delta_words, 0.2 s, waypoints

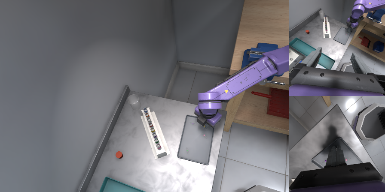R 98 867 353, 0 100 -1, 67 -1 -74, 5. L 4 623 -4, -4 67 74, 100 2 4, 94. Camera 884, -17 84 51, 98 20 0

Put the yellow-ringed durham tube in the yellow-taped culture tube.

R up 2 open 1 L right 0
